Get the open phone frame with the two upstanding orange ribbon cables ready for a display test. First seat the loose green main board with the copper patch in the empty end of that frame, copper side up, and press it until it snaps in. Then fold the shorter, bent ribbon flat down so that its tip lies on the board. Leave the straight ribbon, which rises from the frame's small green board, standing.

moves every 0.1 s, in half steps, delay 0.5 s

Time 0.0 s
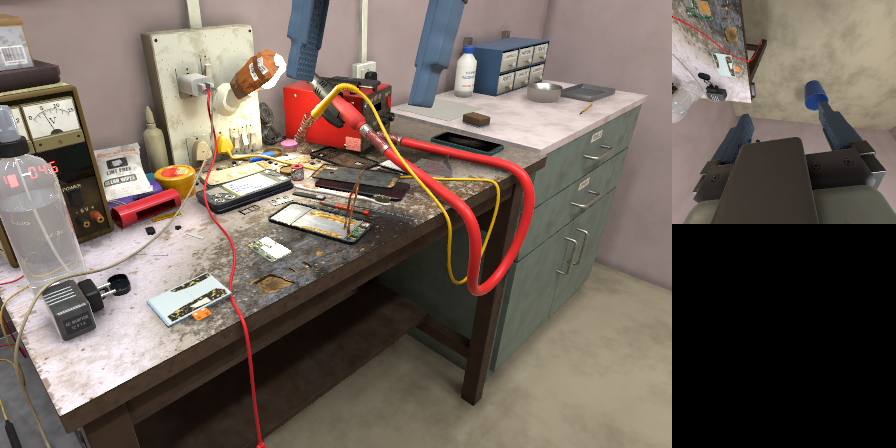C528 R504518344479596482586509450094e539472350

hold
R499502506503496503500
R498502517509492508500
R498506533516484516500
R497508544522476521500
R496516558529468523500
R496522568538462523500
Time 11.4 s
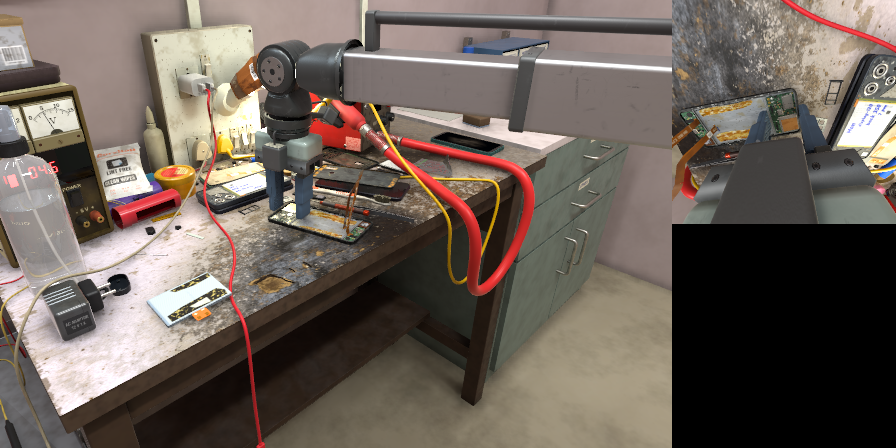C528 R481585424496600502413496550042e504527412

R500500500500500500500
hold
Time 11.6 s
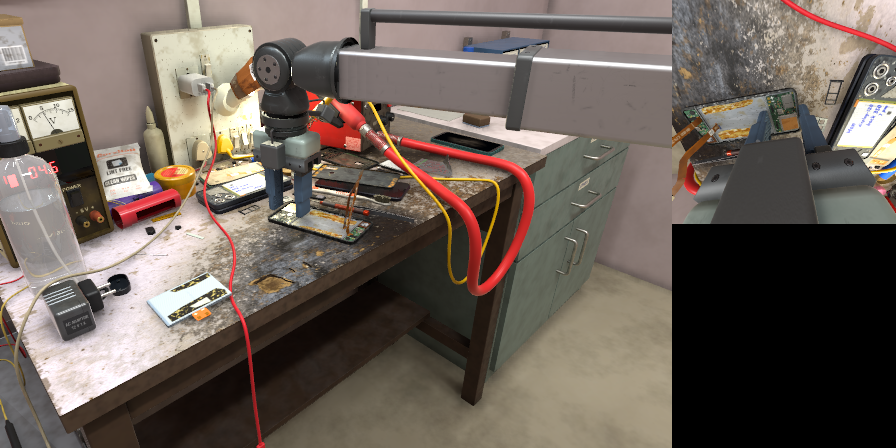C528 R480584424500600500414500550041e503526412

hold
hold
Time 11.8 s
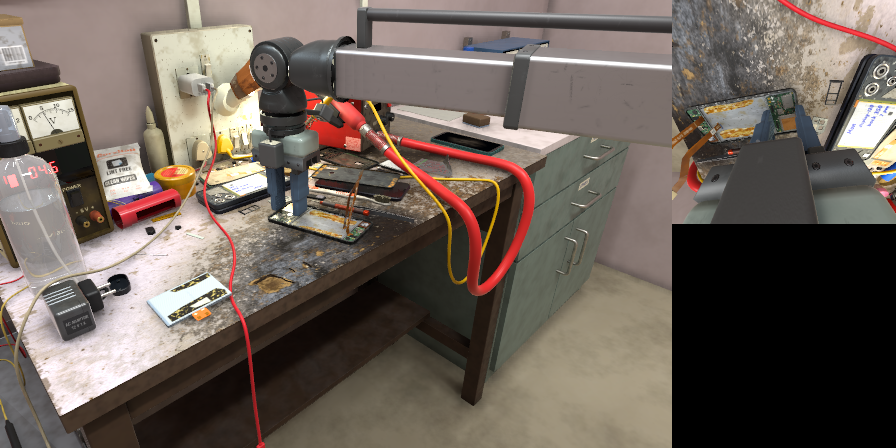C528 R481584424500600500414500550023e503526412

R500504500
R500508500
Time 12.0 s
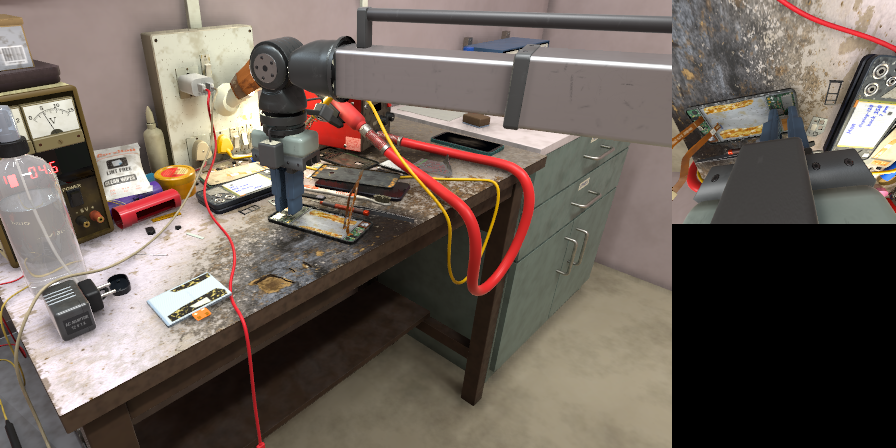C528 R480584424500600500414500551005e503526412

R500510500
R500508500
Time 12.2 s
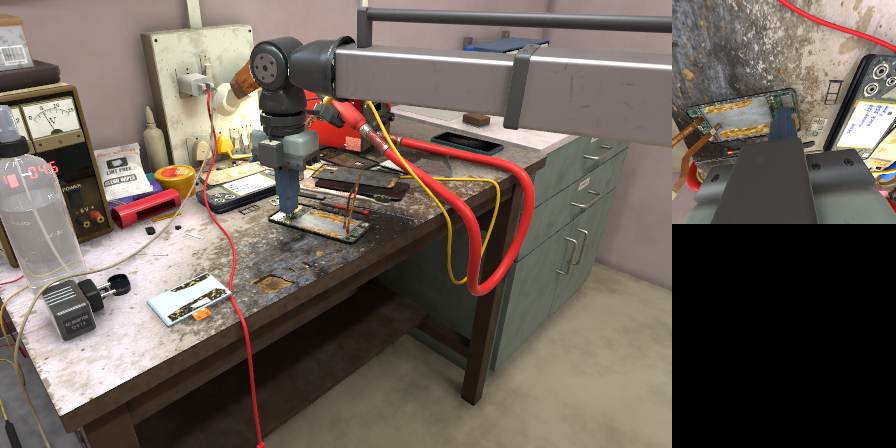C528 R480584424500600500414500550000e503526412

R500508500
R500510500
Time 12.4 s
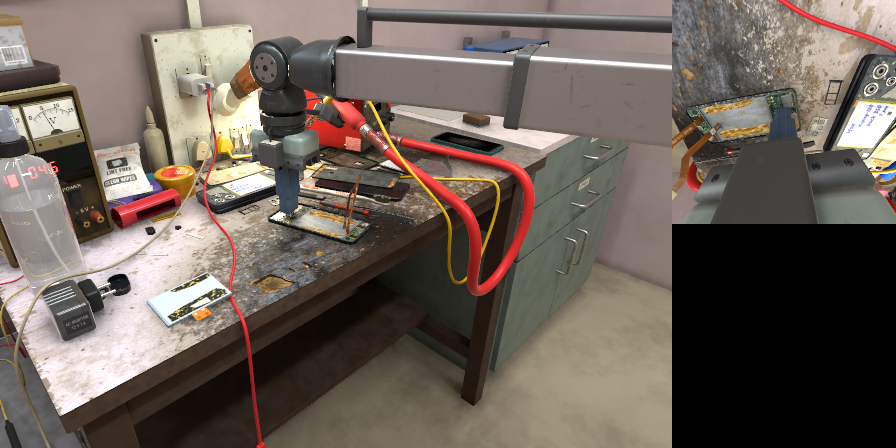C528 R480584424500600500414500550000e503526412

R500512500
hold
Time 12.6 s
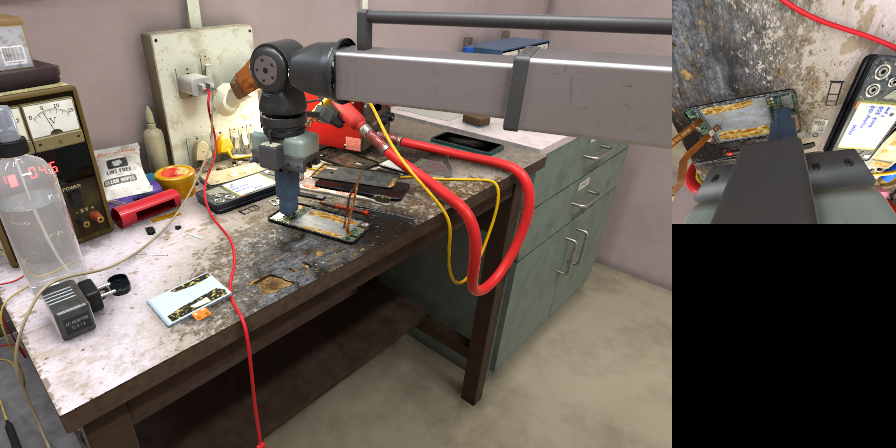C528 R480585424500600500414500550000e503527412

hold
R500498500
R506482501500498503500
R520464502497490513500
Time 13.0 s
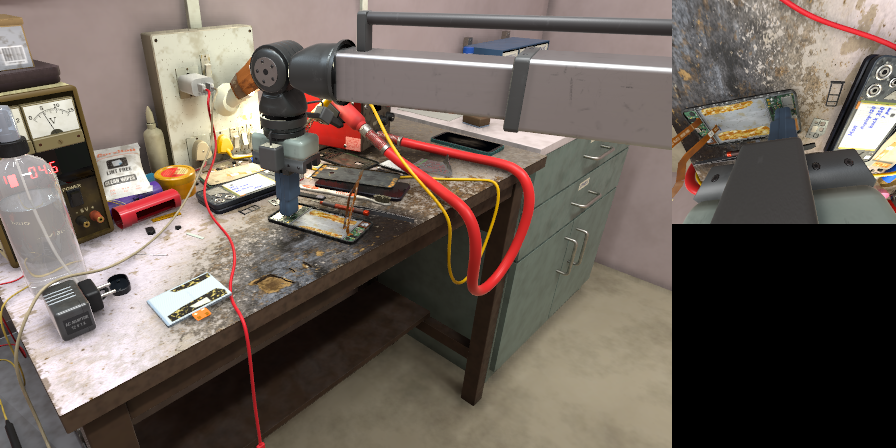C528 R480585424500600500414500550000e503527412

R534456503498482523500
R548458504500476534500
R555464504500472541500
R563466507501472546500
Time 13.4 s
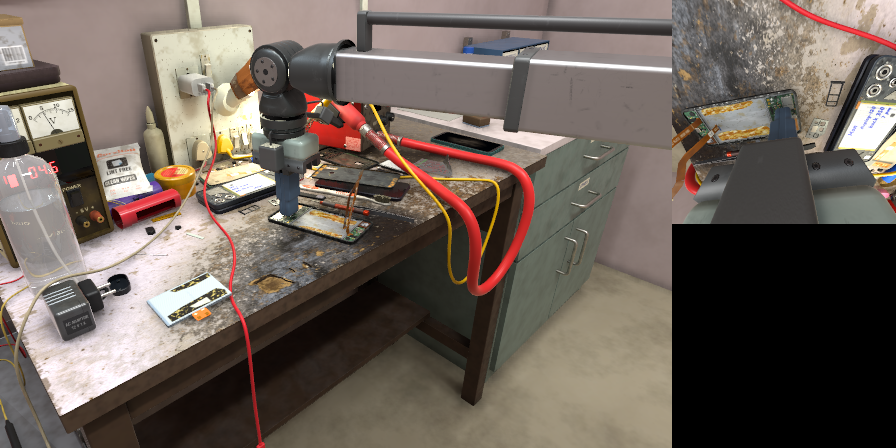C528 R480584424500600500414500550000e503526412

R563466505501474546500
R570468497502480540500
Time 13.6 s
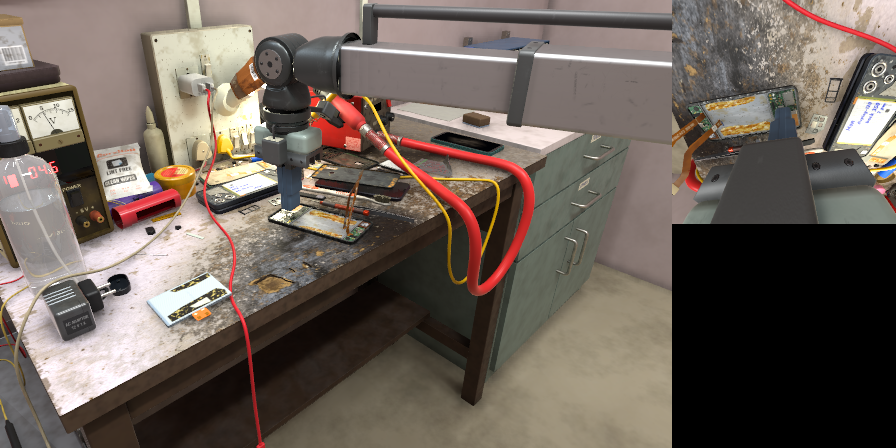C528 R483580425494600499411495546000e511522413

R577474486501486533500
R584482472502492522500
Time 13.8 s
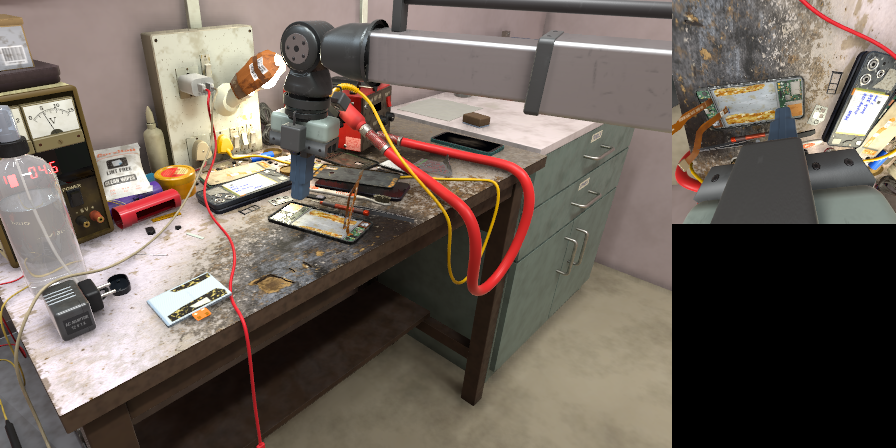C528 R488576425481598498409483538000e524520413

R581490459502496512500
R553496448
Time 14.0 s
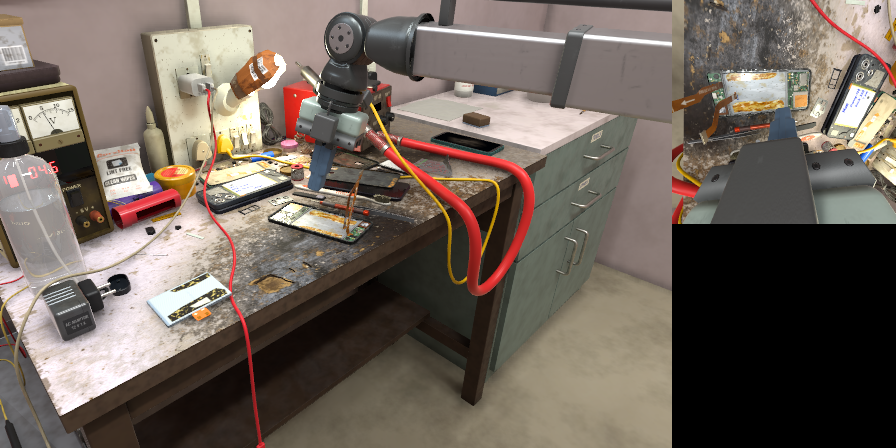C528 R495572425466594496410468529000e539519414

R524500444
R501502455
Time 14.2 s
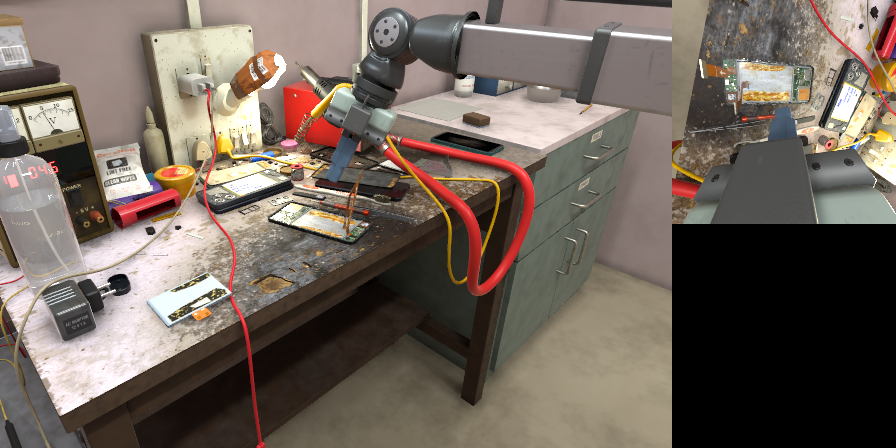C528 R502569425454588494413456522000e552520413

R491500471
R491500486
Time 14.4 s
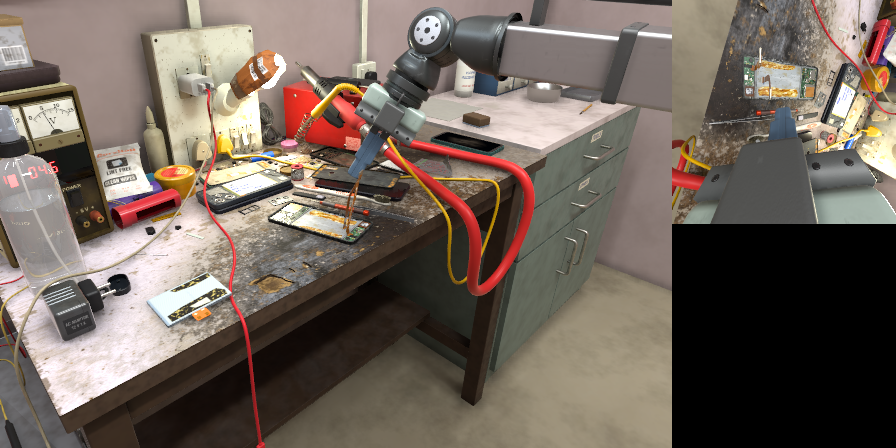C528 R511568421448585493416450520000e563520409

R494500492
hold
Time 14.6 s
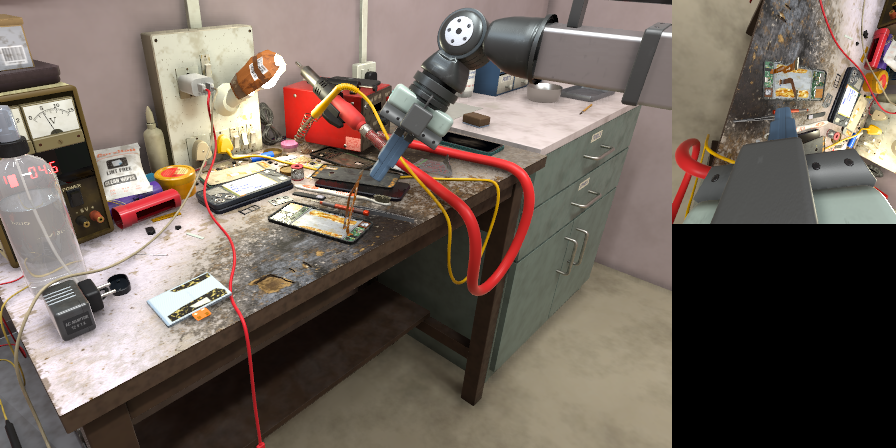C528 R516567416447584493416449520000e566520403

hold
hold
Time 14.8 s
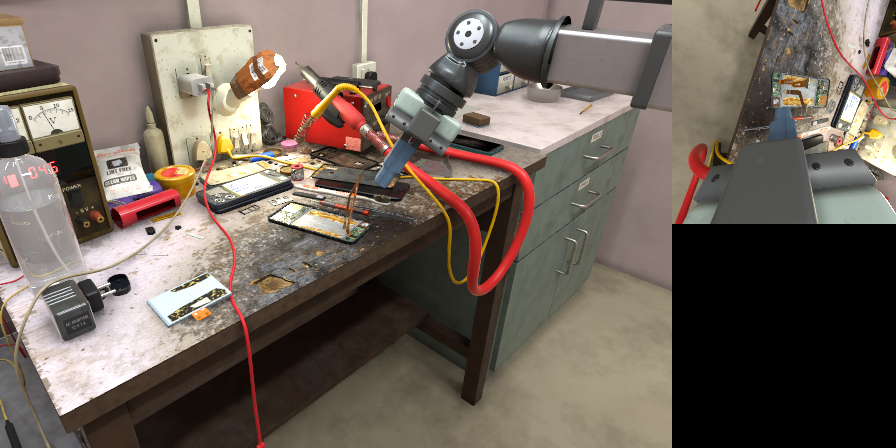C528 R516567412447585493416449520000e566520401

R489500506
R476500512
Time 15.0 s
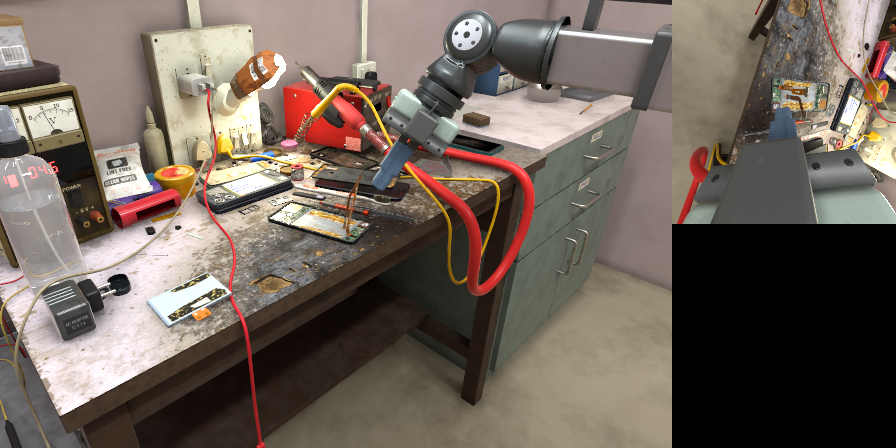C528 R515567410447585493416449520000e565520400

R463500518
R455500524
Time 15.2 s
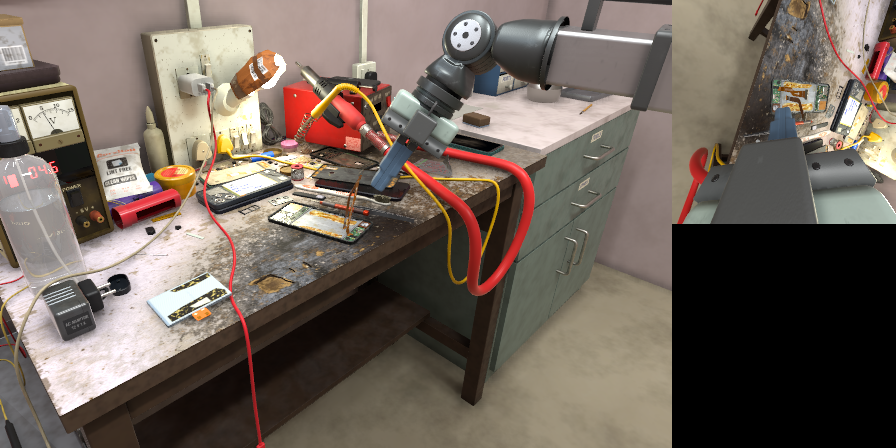C528 R515567410447585493416449520000e565520400

R449504526502496499500
R445508527504492499500
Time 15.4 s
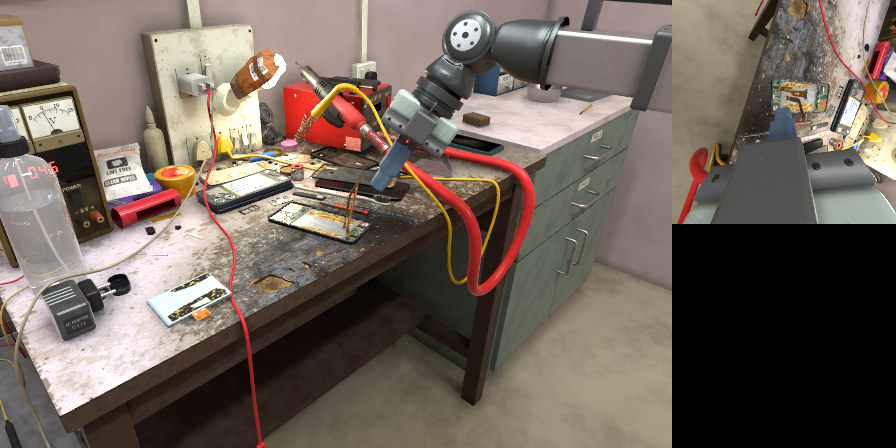C528 R514567411447585493416449520000e565520400

R446518526510486502500
R449526524515478503500
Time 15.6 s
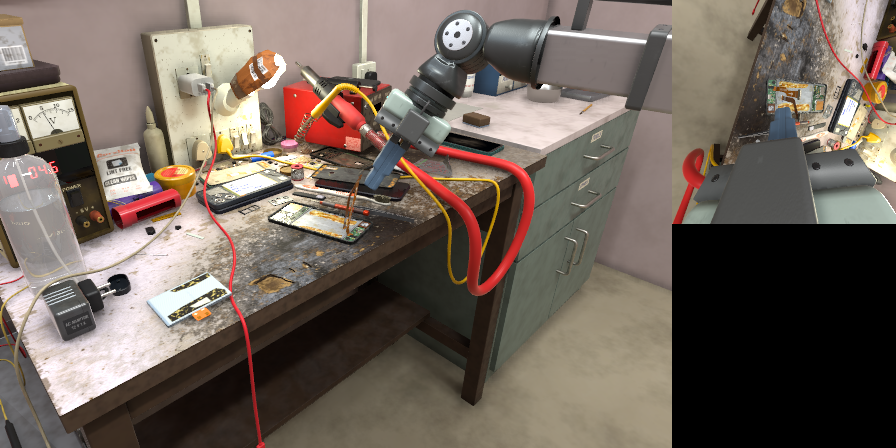C528 R510567412447585493416449520000e561520402

R456534519517472502500
R462538513517472502500
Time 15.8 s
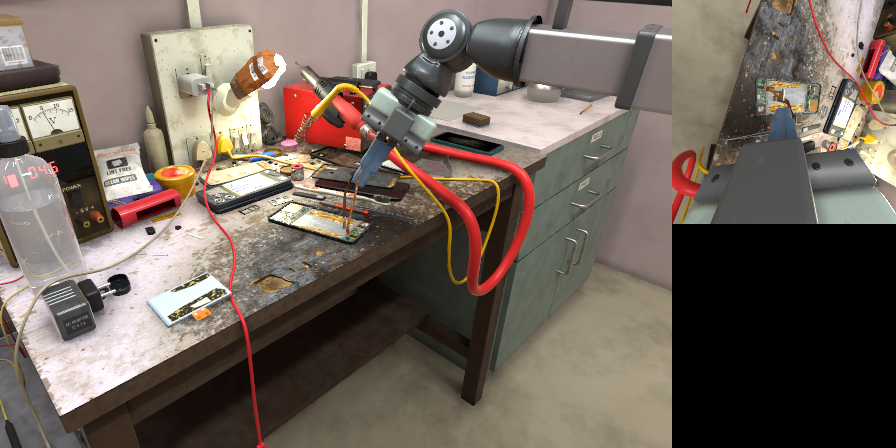C528 R505568415448585493416450519000e556520405

R474538506513480503500
R483536498507488502500
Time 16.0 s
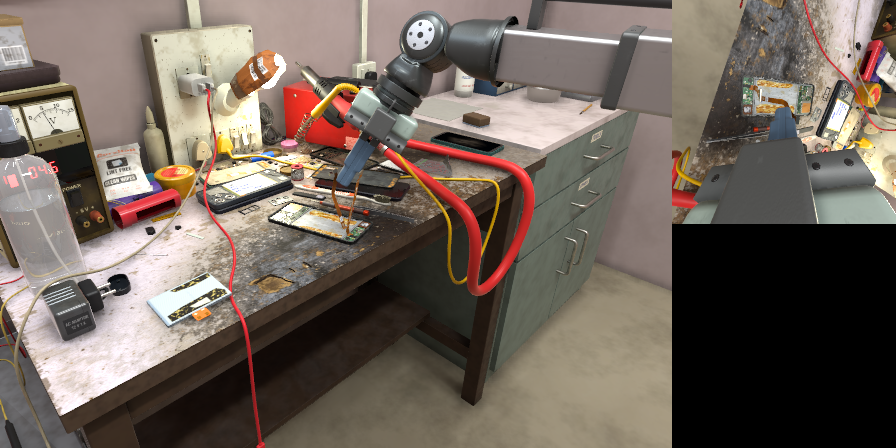C528 R499569418448585493415449513000e550521408

R491532495504494502500
R495526494
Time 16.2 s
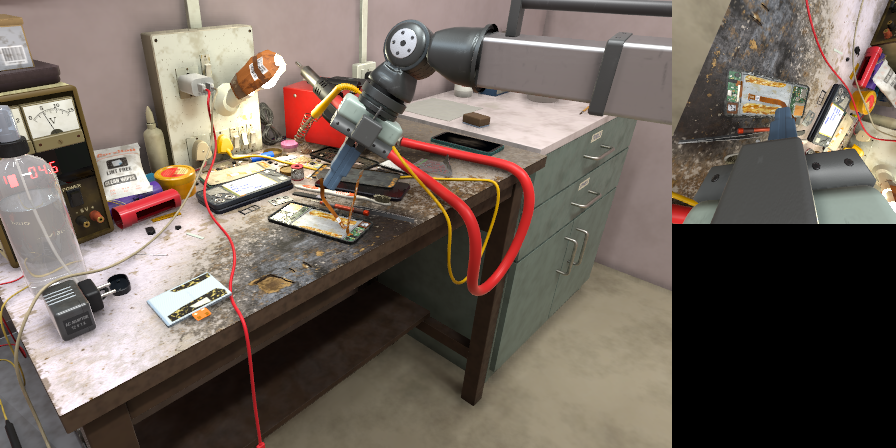C528 R494573420448585493415448501000e545524410

R499520496
R499514498500500500500
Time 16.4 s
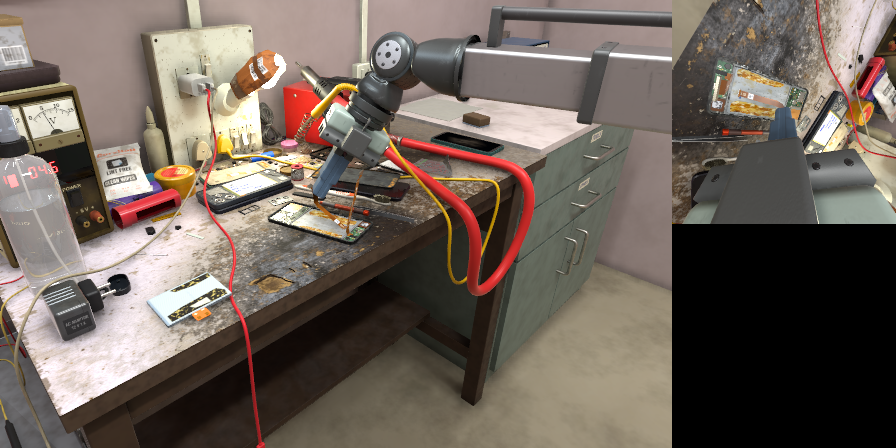C528 R491577421448585493415447492000e542528411

R500508500
R500506500
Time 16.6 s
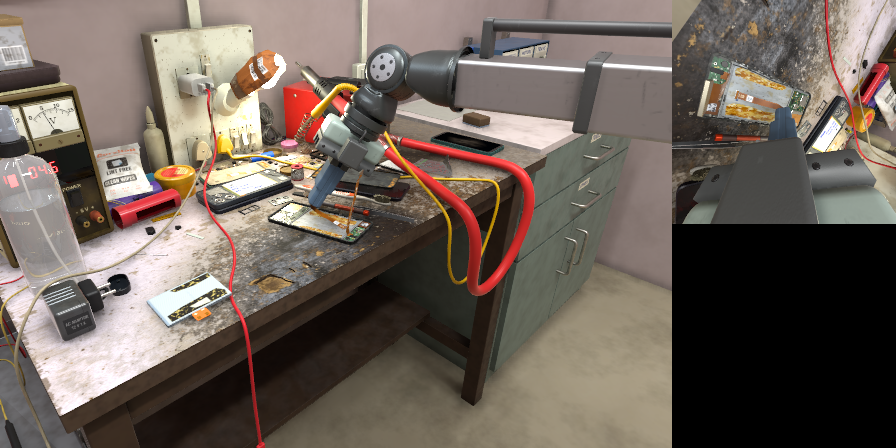C528 R490580420447585493416447489000e541531411

hold
R500504500
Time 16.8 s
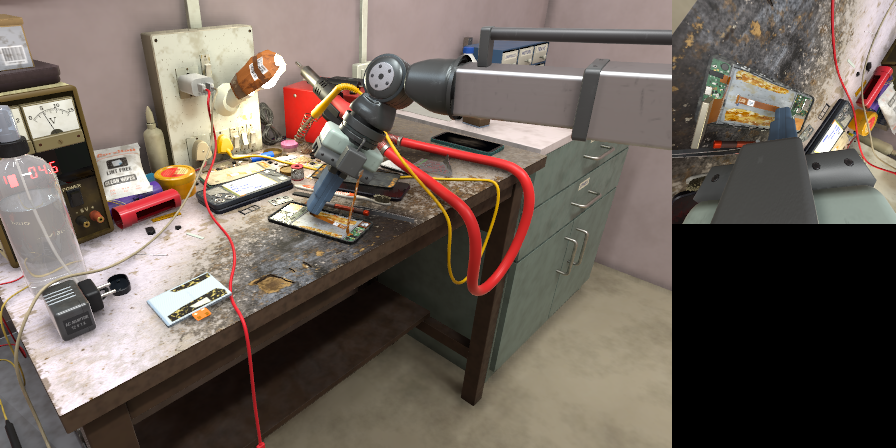C528 R490583420447585493416447489000e541533410

hold
hold
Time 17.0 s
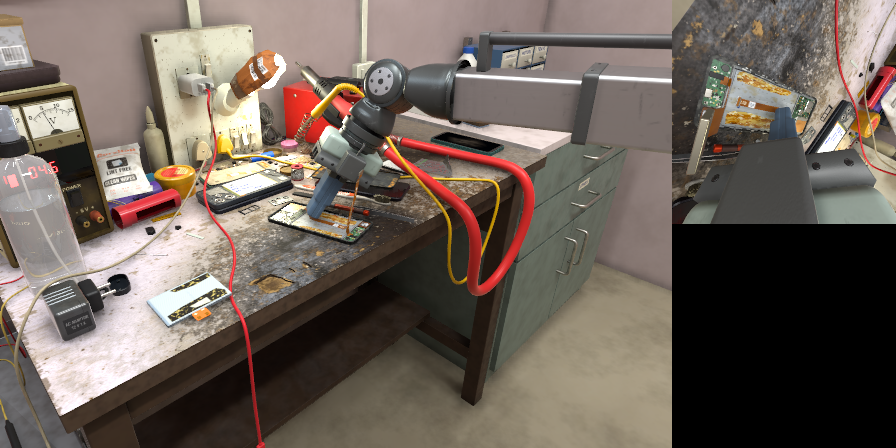C528 R490584420447585493416447489000e541534410

R501486502
R504468502500500500517
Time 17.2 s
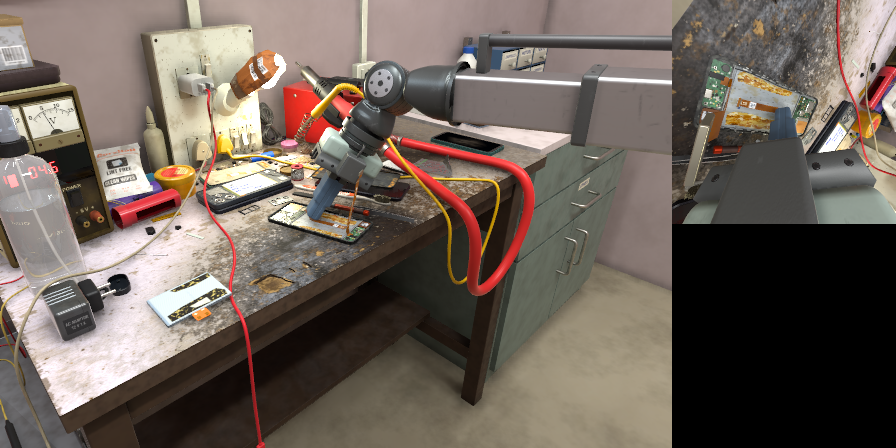C528 R490584420447585493416447489000e541534410

R509444505
R515432508500500500540
R527424514500500500540
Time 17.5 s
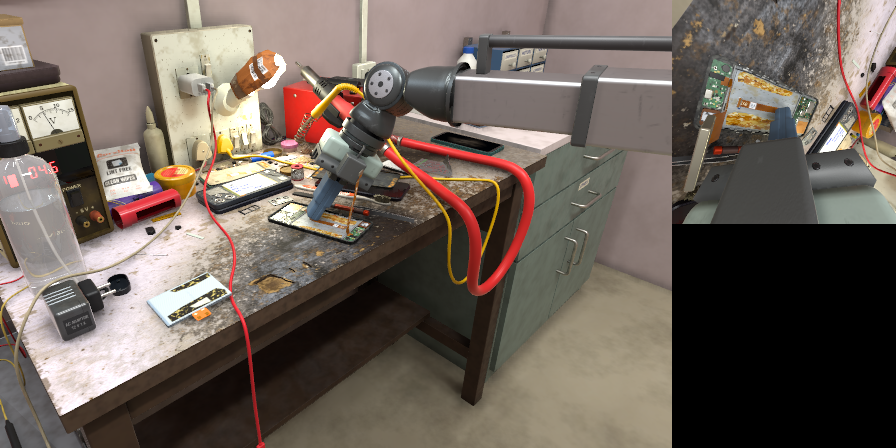C528 R490584420447585493416447489000e541534410

R537426519500500500540
R539428522500500500540
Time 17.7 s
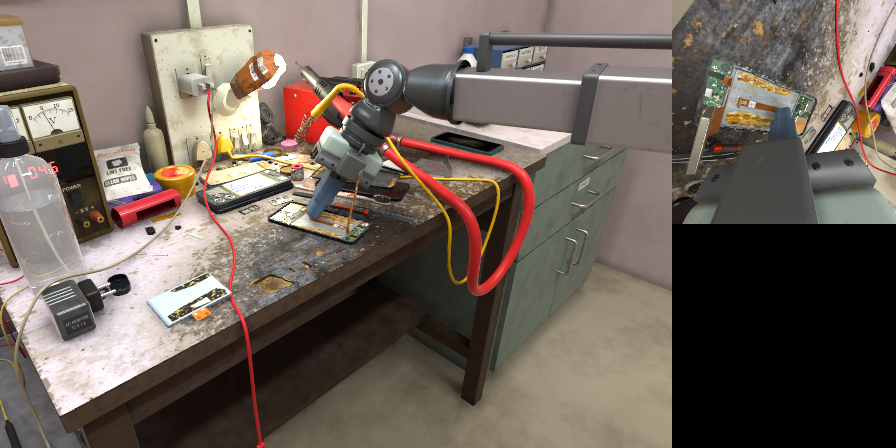C528 R490581420447585493416447489000e541532410

R535438520500500500540
R526454515500500500540
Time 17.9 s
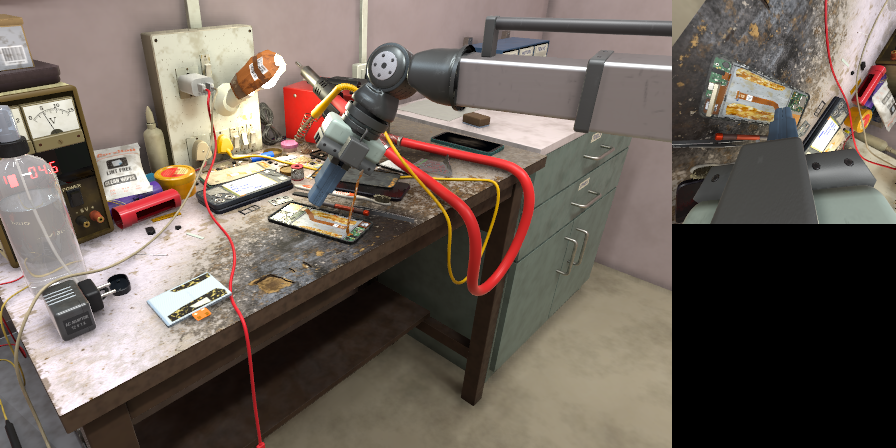C528 R492574421447585493416447489008e543525411

R516468510500500500540
R508484506500500500540
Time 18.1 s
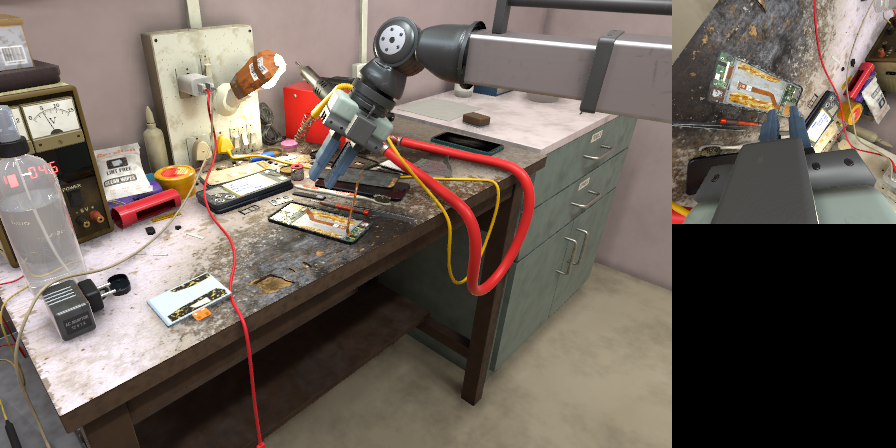C528 R495566423447585493416447489026e546519412

hold
hold
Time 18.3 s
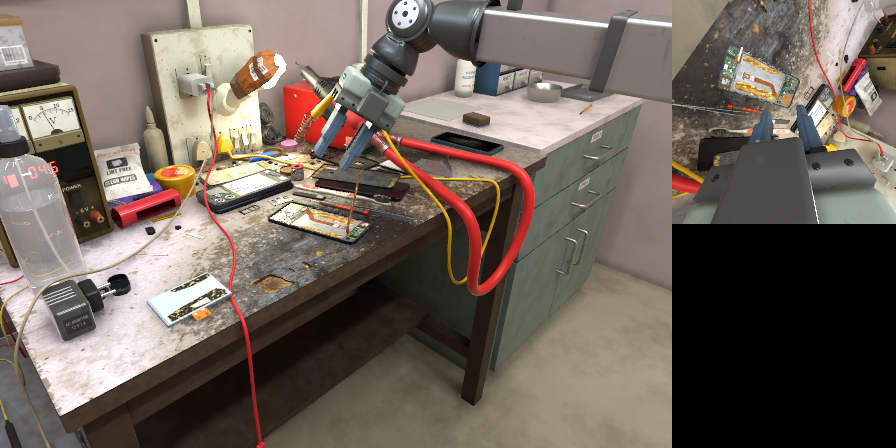C528 R499559425447585493416447489044e550513414

hold
hold
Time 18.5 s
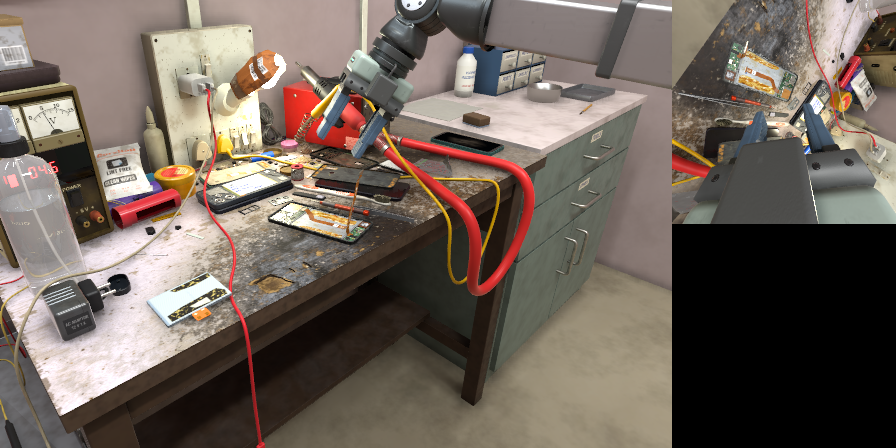C528 R501556426447585493416447489062e551510415

hold
hold
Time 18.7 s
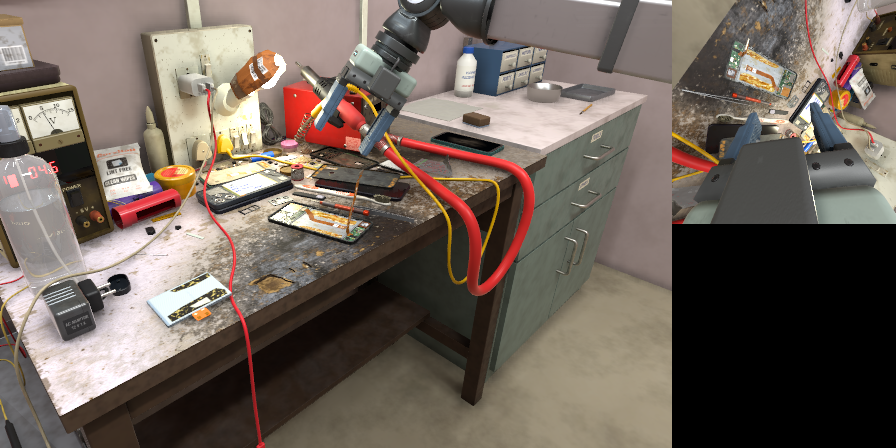C528 R502555426447585493416447489080e552509415

hold
hold
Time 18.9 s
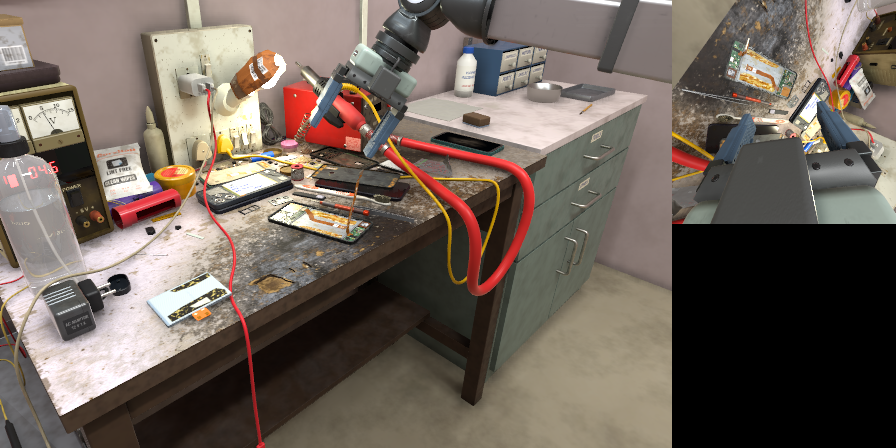C528 R502555426447585493416447489093e552509415

hold
hold
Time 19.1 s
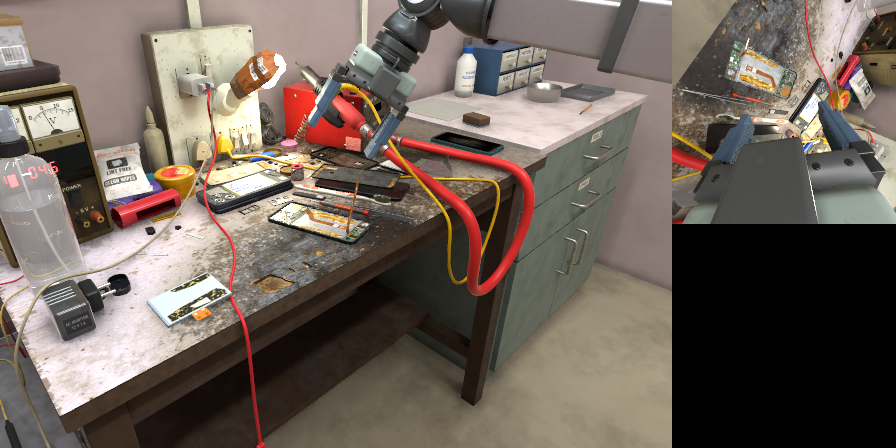C528 R501555426447585493416447489093e552509415

hold
hold
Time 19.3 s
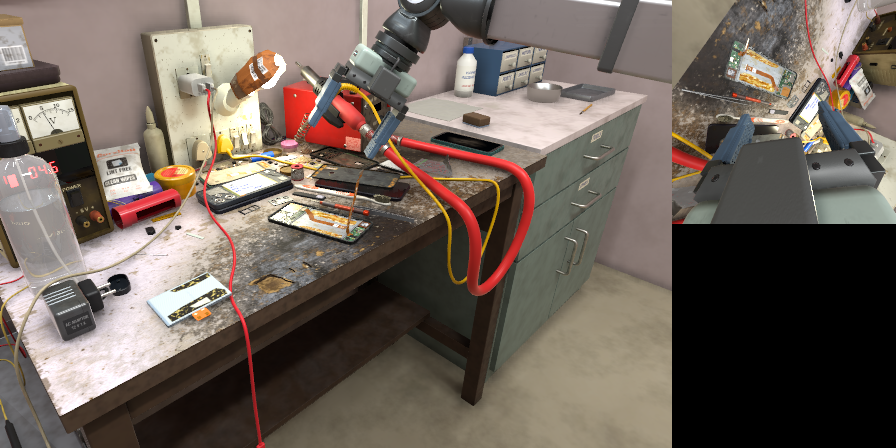C528 R501555426447585493416447489093e552509415

hold
hold
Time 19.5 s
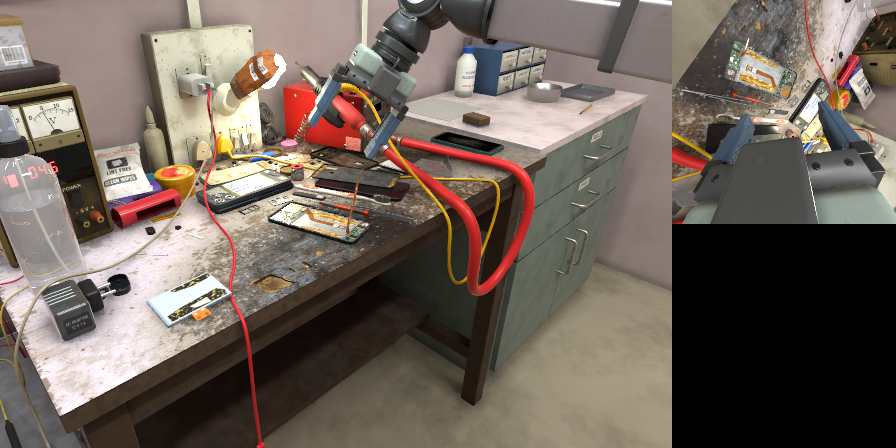C528 R501555426447585493416447489093e552509415

hold
hold
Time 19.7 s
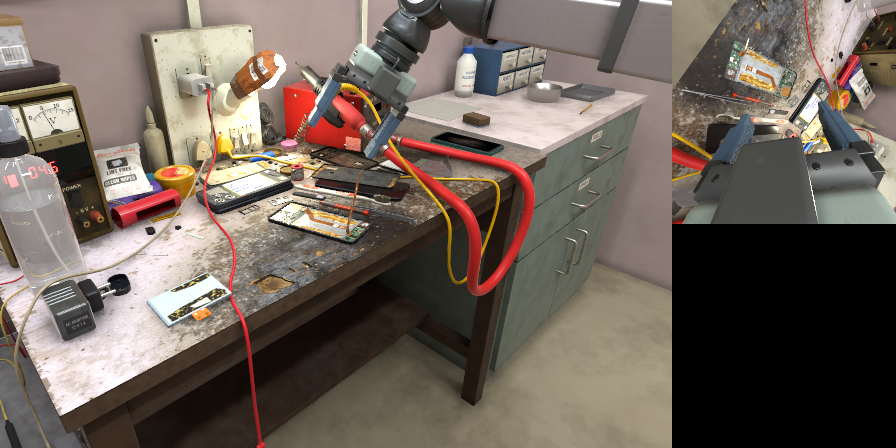C528 R501555426447585493416447489093e552509415

done
